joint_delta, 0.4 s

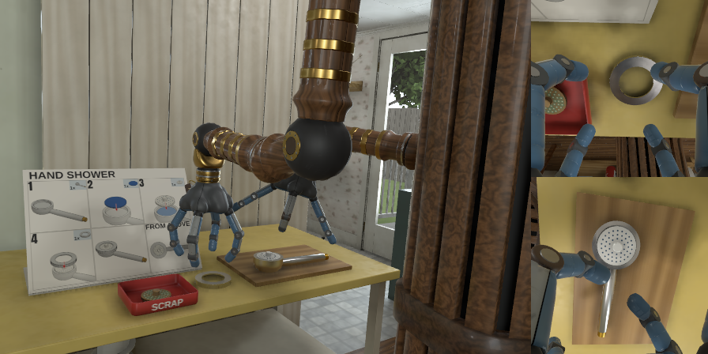R joints -38 11 7 84 9 -86 55, 552 118 122, 4 24 -97, 91 -40 -6, 36, tips 0 -28 163, 145 0 158, 0 28 163, -143 0 160. L joints 3 -4 10 98 0 -94 137, 495 345 83, 0 1 -100, 87 -50 -1, 108, tips 0 64 179, 64 0 179, 0 -64 179, -63 0 179. Torso joints 654. Camera -520 546 416, 94 -32 -13, -32 -95 6

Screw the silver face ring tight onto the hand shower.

R560428570546679576489501t500500499i500500499m500500500r497500497 L486505480496500500534501t500500500i500500500m500500500r499500500
